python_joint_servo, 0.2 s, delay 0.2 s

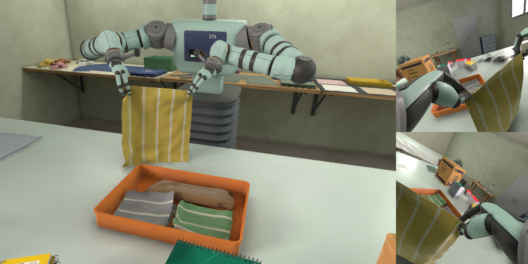R joints 47 67 -37 120 80 -64 59, 489 -169 269, 6 28 -96, 91 38 16, 0, tips 12 47 100, 19 47 105, 2 42 103. L joints 64 46 -65 141 56 -112 155, 405 31 268, 25 -48 -84, -96 -22 -16, 0, tips 16 -41 102, 19 -47 106, 6 -39 102. Torso joints 281. Base. Camera 1253 263 470, -90 -22 -37, -25 97 3
right.servo_j([0.816, 1.169, -0.637, 2.094, 1.402, -1.123, 1.022])
right.gripper.move(0.000)
right.move_thumb(0.012, 0.047, 0.100)
right.move_index(0.019, 0.047, 0.105)
right.move_middle(0.002, 0.042, 0.103)
left.servo_j([1.112, 0.801, -1.126, 2.455, 0.983, -1.961, 2.710])
left.gripper.move(0.000)
left.move_thumb(0.016, -0.041, 0.102)
left.move_index(0.019, -0.047, 0.106)
left.move_middle(0.006, -0.039, 0.102)
torso.move(0.281)
base.move(0.000, 0.000, 0.000)

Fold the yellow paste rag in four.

right.servo_j([0.736, 1.211, -0.633, 2.137, 1.409, -1.081, 0.976])
right.move_thumb(0.017, 0.067, 0.086)
right.move_index(0.016, 0.024, 0.093)
right.move_middle(0.004, 0.035, 0.099)
left.servo_j([0.953, 0.648, -1.088, 2.469, 0.976, -2.179, 2.753])
left.move_thumb(0.018, -0.068, 0.084)
left.move_index(0.016, -0.022, 0.092)
left.move_middle(0.004, -0.033, 0.099)
torso.move(0.282)
